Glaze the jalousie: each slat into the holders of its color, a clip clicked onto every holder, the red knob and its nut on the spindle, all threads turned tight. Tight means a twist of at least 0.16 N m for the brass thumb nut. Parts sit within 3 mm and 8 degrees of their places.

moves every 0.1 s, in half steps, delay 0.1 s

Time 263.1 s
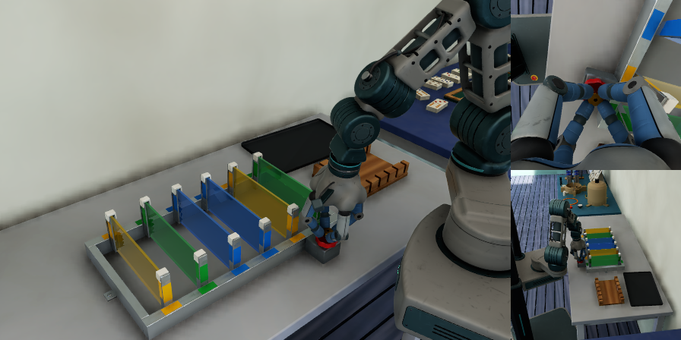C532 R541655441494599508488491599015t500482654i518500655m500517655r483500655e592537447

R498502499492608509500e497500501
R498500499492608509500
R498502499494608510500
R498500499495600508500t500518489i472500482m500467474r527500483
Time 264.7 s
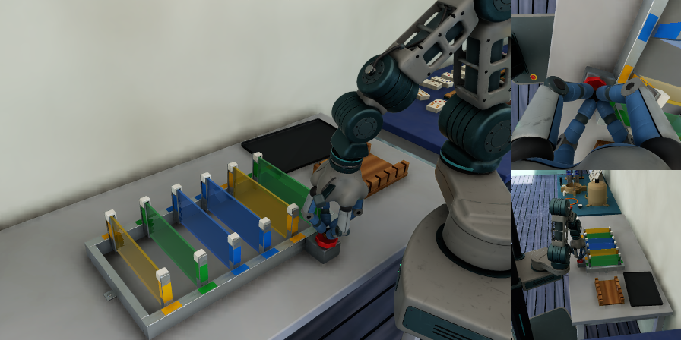C532 R541652440493599508467490594017t500480656i516500655m500516655r485500655e593535449

R500502500508388491500r495500502
R498500499508388491500r499500501e501502498
R498500499508388491500r501500499
R502500501508388491500
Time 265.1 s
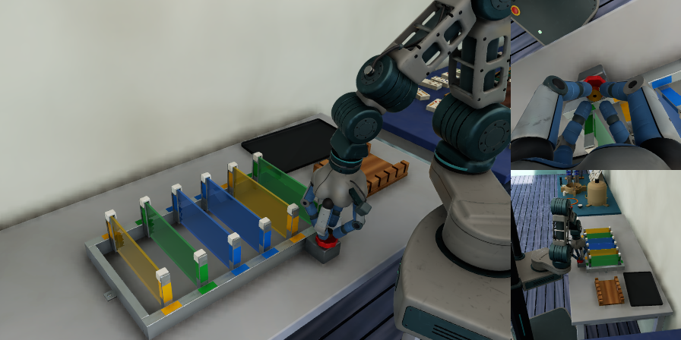C532 R541652440493599508408490539023t500479657i521500657m500521657r478500658e592534449

R499500502508388491500e501500498
R500500500508388491500
R503498499508388491500
R498500499508388491500e503502499
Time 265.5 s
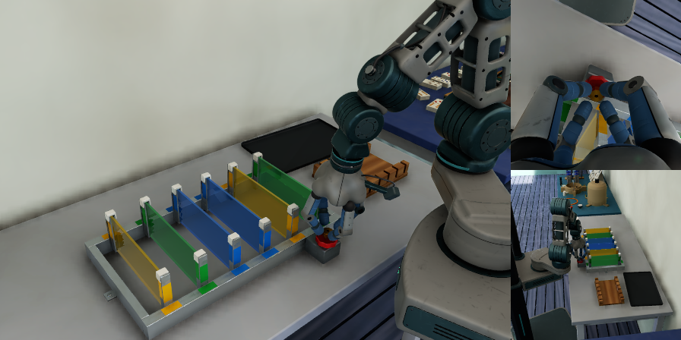C532 R541652440493599508409497458023t500479657i521500657m500521657r479500657e592534449

R497502501508388491500
R503500499508388491500
R498500499508388491500e503500499
R497500501508388491500t500498500i502500500m500502500r498500500
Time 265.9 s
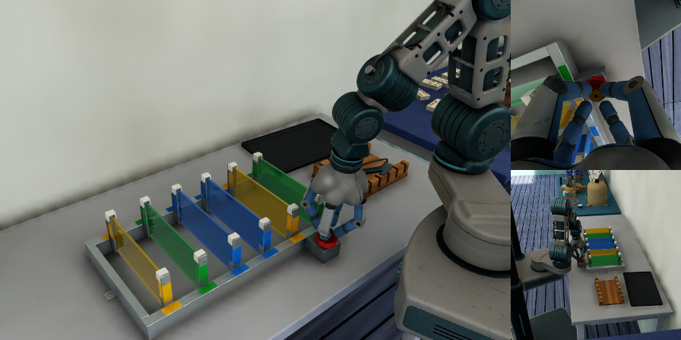C532 R541652440493599508469506405023t500479657i521500657m500521657r479500657e592534450

R502498501507388493500
R500500500507388493500e504500498
R500502500508388491500
R503502499508388491500
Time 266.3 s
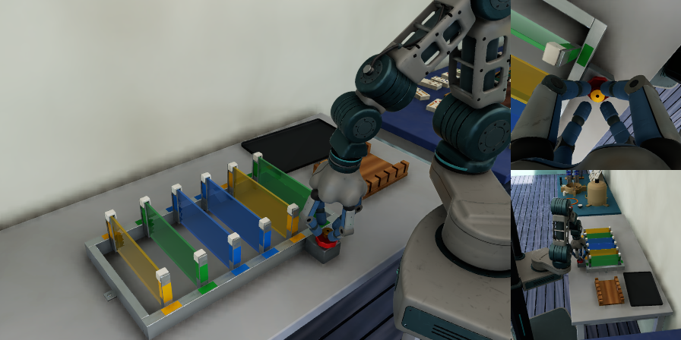C532 R541652440493599508549510413027t500477657i523500657m500523657r477500657e592534450

R498504499508388491500e497502498
R500506500508394491500
R503508499506418494500
R497510501502448497500
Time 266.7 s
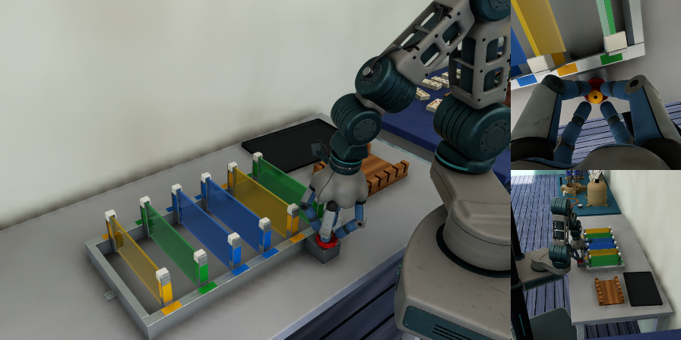C532 R541653440494599508596508474027t500477657i523500657m500523657r477500657e591535449

R499508502501476498500
R502502501500492500500
hold
hold
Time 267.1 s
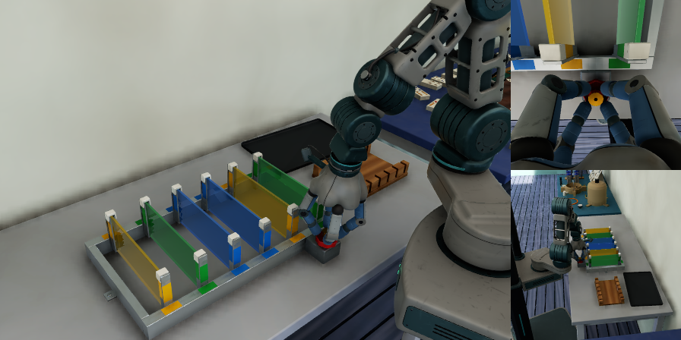C532 R541655440494600508599507490027t500477657i523500657m500523657r477500657e589535449

R500500500498544503500t500504500i495500500m500496500r504500500
R500500500496590507500
R500502500492608509500t500504500m500496500r504500500e510506495
R498502499492608509500t500504500i499500500m500498500r504500500
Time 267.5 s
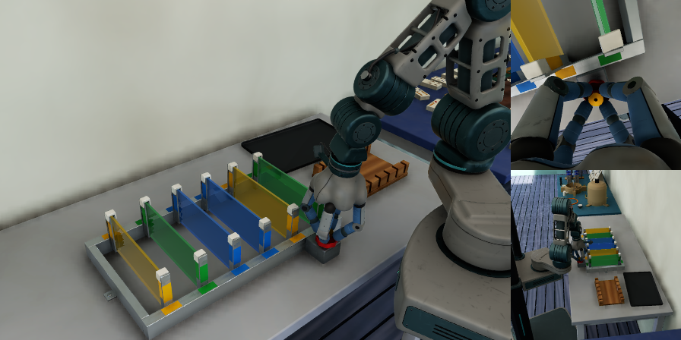C532 R541655440494599508587510451022t500480657i520500658m500521658r480500657e590535449

R501500498492608509500t500504498i491500496m500492496r507500497
R498502499493608507500t500515491i475500485m500475486r524500486
R500500500493608507500t500524484i462500473m500463474r536500474
R500500500492608509500
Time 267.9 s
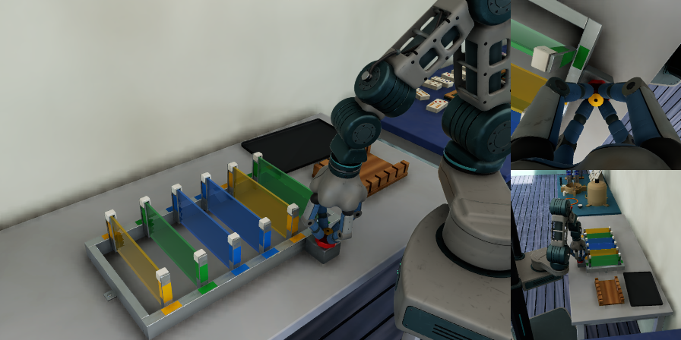C532 R541655441493599508525509404017t500482656i518500657m500518657r482500657e591536448

R498498499492608509500t500524485i462500473m500463473r537500473e511506493
R498498499492608509500t500525484i461500470m500461470r538500470
R498498499494608510500m500460470r539500470
R498498499493608507500
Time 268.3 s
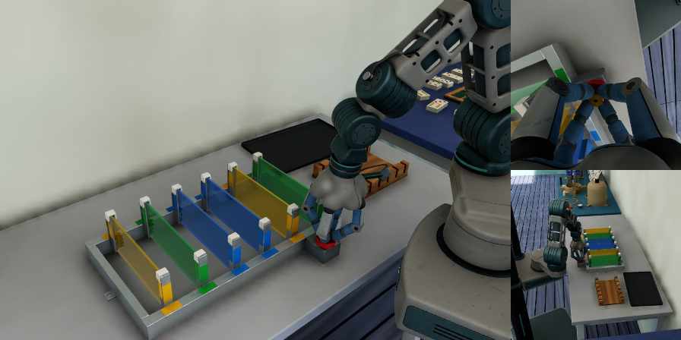C532 R541655441493599508448503415016t500483656i517500656m500518656r482500657e592537447

R498498499492608509500i460500470e498498503
R498498499494608510500m500460469r540500469
R498498499494608510500
R498498499494608510500e499498502
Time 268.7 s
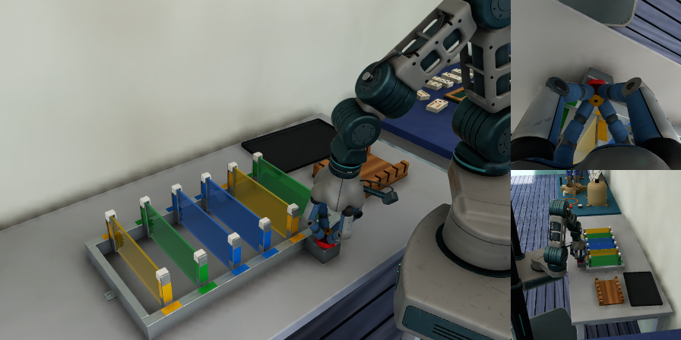C532 R541655440494599508403496477016t500483655i517500656m500518657r482500657e592537447

R497498501492608509500
R497498501492608509500i460500469m500459468r540500468
R497498501494610510500
R497498501494610510500e499498502
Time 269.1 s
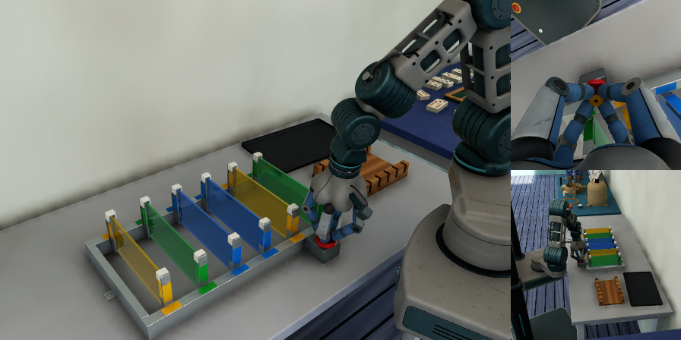C532 R541655440494599508416490553016t500484655i517500656m500518657r482500656e592537447

R499498502494608510500t500525484i459500468m500458467r541500467
R499498502494608510500
R499498502494608510500e499498502
R499498502494608510500
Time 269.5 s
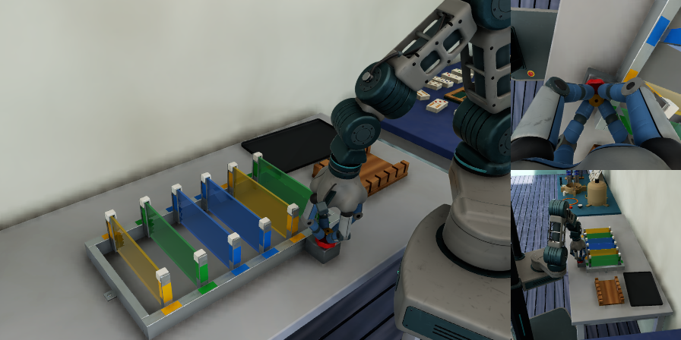C532 R541655440494599508480491598015t500484655i517500657m500518657r483500656e592537447

R499498502493608507500
R499498502495610508500
R499498502495610508500
R500498500494602510500t500519489i466500477m500466477r532500478
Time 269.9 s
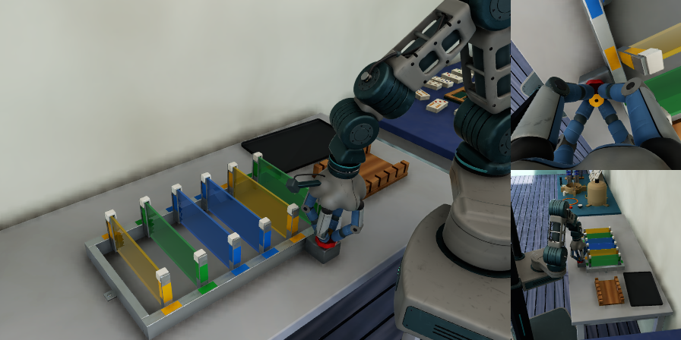C532 R541655440494600508557497582015t500484655i517500657m500518657r483500656e592537447

R500496500496564507500t500507497i488500494m500488494r512500494
R500492500t500499500i501500500m500501500r499500500
R500486500503488499500t500497500i503500500m500503500r497500500
R500482500504464498500t500501499i499500499m500499499r501500499
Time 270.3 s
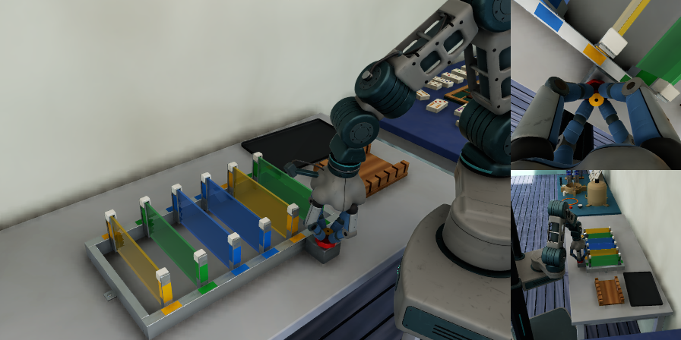C532 R541655440494600507583501556020t500482656i519500658m500520657r481500657e594538446

R502488501505432496500m500498499r502500499
R502496501507404493500t500502500i501500500m500499500r501500500
R500500500508390491500t500499501m500501500r499500501
R498500499508388491500t500497502
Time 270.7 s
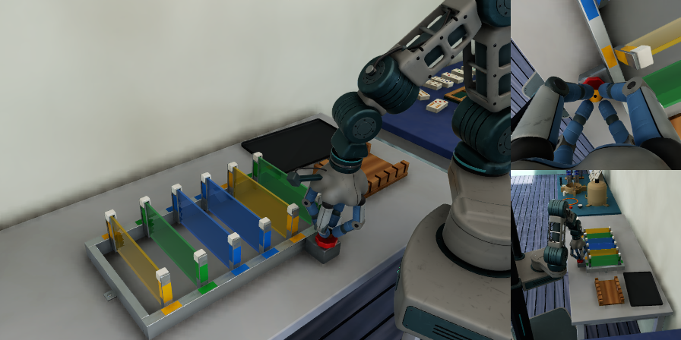C532 R541652440493599508541495591018t500483655i519500657m500520657r481500656e595536447

R500502500508388491500r498500501
R500500500508388491500t500497501i501500500m500501501
R502500501508388491500
R500500500508388491500
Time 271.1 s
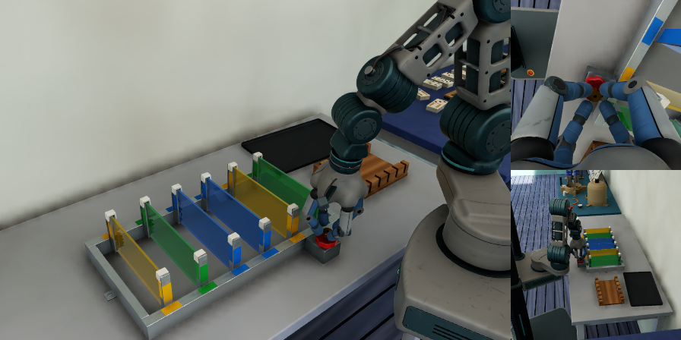C532 R541653440493599508460490591023t500479657i521500657m500521657r480500657e593535449

R500500500508388491500
R500500500508388491500e501500498
R500500500508388491500
R502500501508388491500
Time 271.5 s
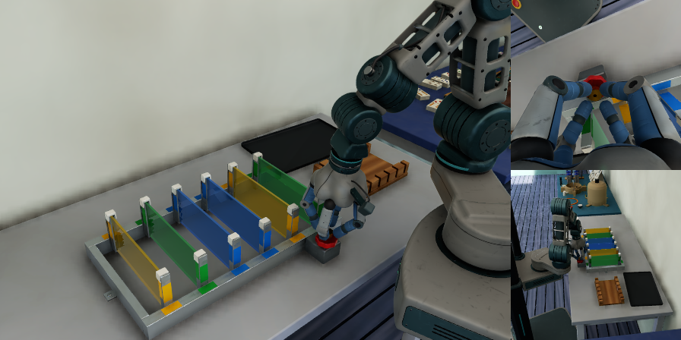C532 R541653440493599508406491532024t500479657i521500657m500521658r479500657e592534449

R498500499508388491500e503502499
R500500500508388491500
R503498499508388491500
R497500501508388491500e501500498
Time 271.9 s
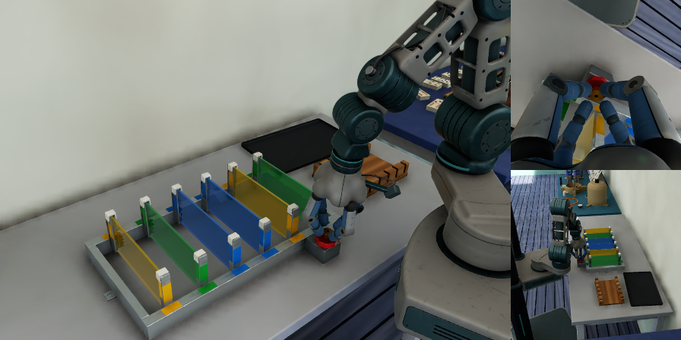C532 R541652440493599508412497452024t500479657i521500657m500521658r479500657e592534449

R498502499508388491500
R503500499508388491500
R498500499508388491500e503500499
R500500500508388491500t500498500i502500500m500502499r497500500
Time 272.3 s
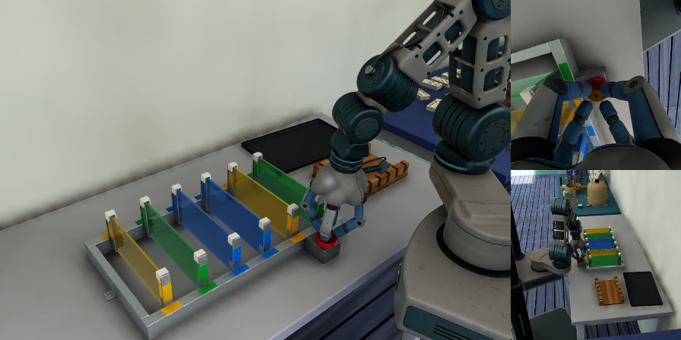C532 R541653440493599508476506403024t500479657i521500657m500521658r479500657e592534450

R504498500508388491500
R497500501508388491500m500502500e501500498
R497504501508388491500
R503502499507388493500
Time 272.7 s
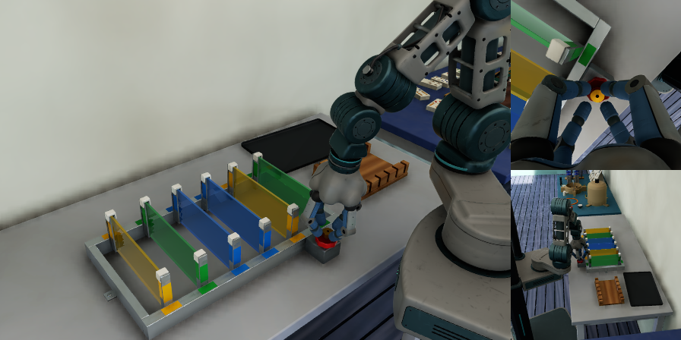C532 R541653440494599508555510417027t500477657i523500657m500523657r477500657e592534449

R500504500507388493500e499500497
R500506500508392491500
R503506499506418494500
R497510501503448495500
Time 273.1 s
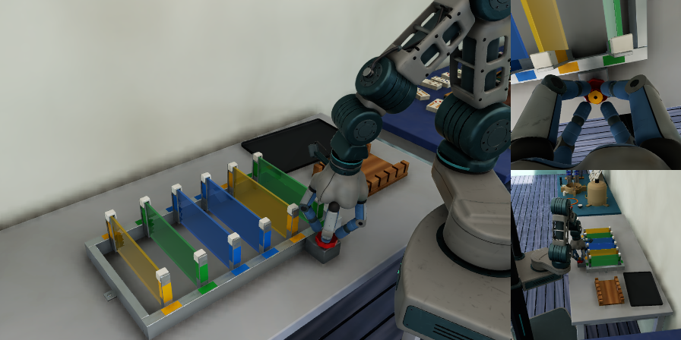C532 R541654440493599508598508481028t500477657i523500657m500524658r477500657e591534449

R499508502501476498500
R500502500500492500500
hold
hold
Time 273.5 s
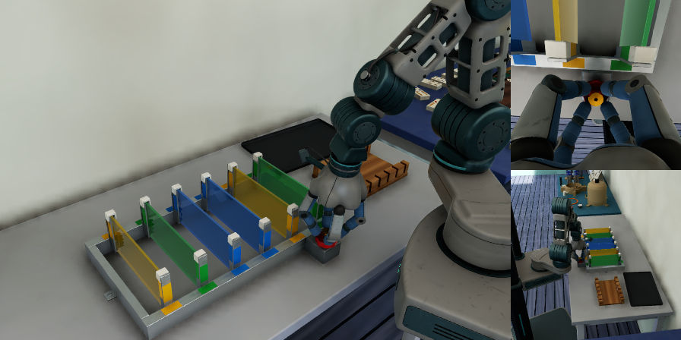C532 R541655440493599508600507498028t500477657i523500657m500524658r477500657e589534449

R500500500498546503500t500504500i495500500m500495500r504500500
R502502501494590506500
R500502500492608509500t500504500m500495500r504500500e508508495
R500502500492610509500t500504500i496500500m500498500r504500500
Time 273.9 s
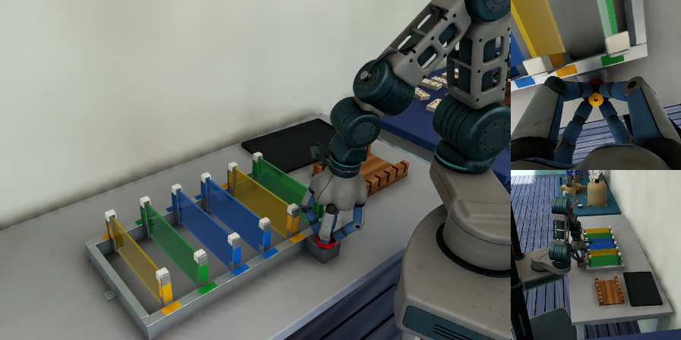C532 R541655441494600508590509457021t500480657i520500657m500520658r479500657e589535449

R499502497492610509500t500505498i492500496m500491496r508500497
R498502499493610507500t500516491i475500485m500474485r525500486
R498502499493610507500t500525484i463500473m500463473r537500474
R498500499494610510500t500523485i465500475m500465475r534500475e510508492
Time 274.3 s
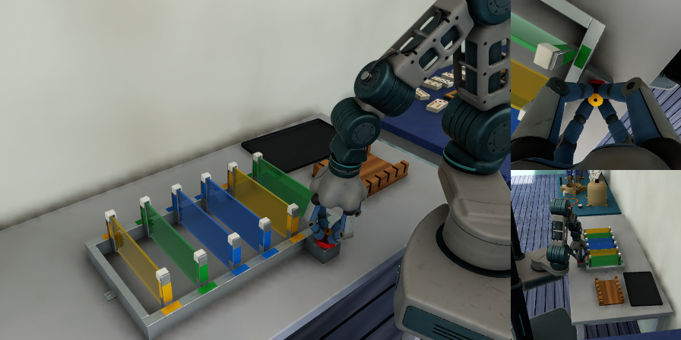C532 R541655440494600508530509405017t500482657i517500657m500518657r482500657e591536448

R498500499494610510500t500522486i467500476m500466476r533500476
R498500499492610509500i466500476m500465476r534500476
R498500499492608509500t500523486i465500475m500464474r536500474
R498498499494608510500t500524485i463500473m500462472r537500472
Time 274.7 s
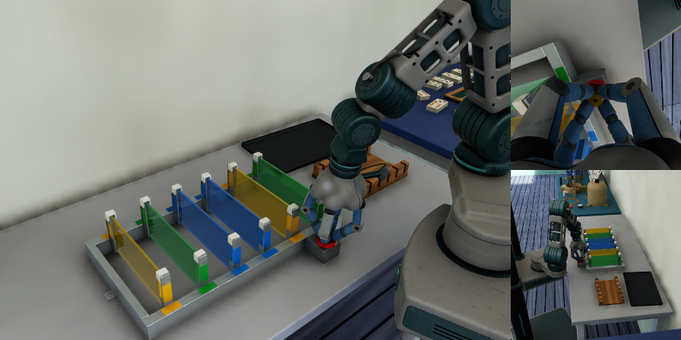C532 R541655440494599508452504412016t500483656i517500656m500518657r482500657e592537447

R497498501494610510500i463500472m500462471r538500471e496496502
R497500501492610509500
R497500501492610509500
R497498501494610510500
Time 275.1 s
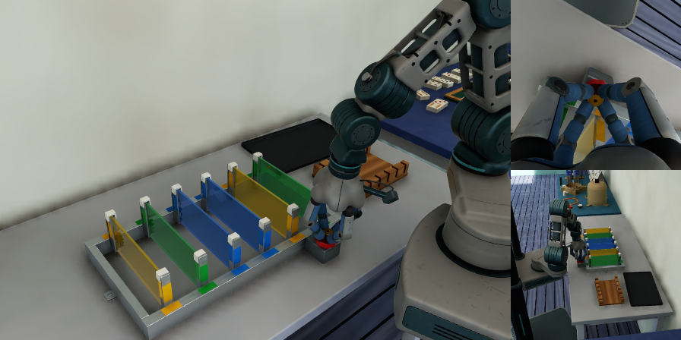C532 R541655440494599508404496473016t500483656i517500656m500518657r482500657e592537447

R497498501494610510500t500524485i462500472m500460470r539500470e502500501
R499500502494610510500i462500471m500460469r539500469
R499500502494610510500
R499498502494610510500e498496503
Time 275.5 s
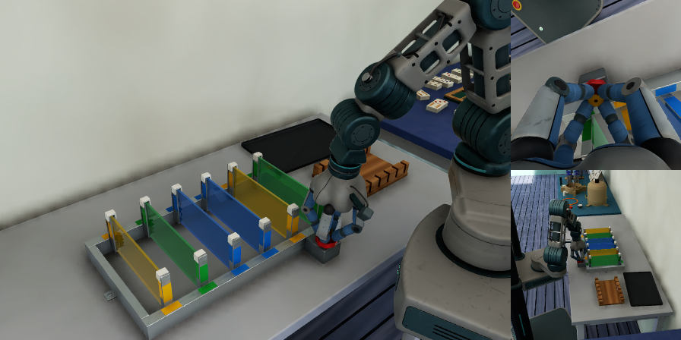C532 R541655440494599508415491551016t500483655i517500656m500518657r482500657e592537446

R499500502494610510500t500524485m500459468
R499500502494610510500
R500498500494610510500e502498501
R499500502494610510500i461500469m500459467
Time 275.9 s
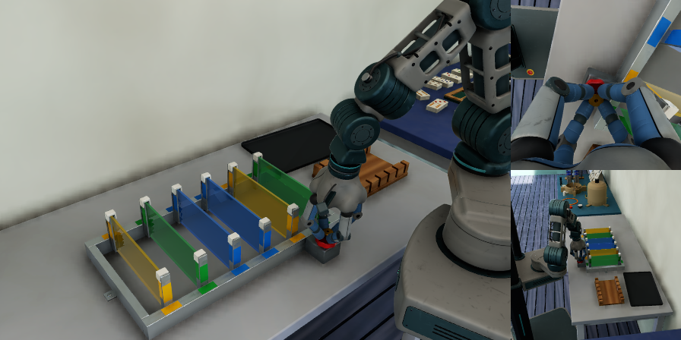C532 R541655440494599508479491597016t500483655i517500657m500518657r483500656e592537447

R499500502494610510500
R500498500494610510500
R500500500494610510500
R500498500495602508500t500519489i468501478m500467477r531501479
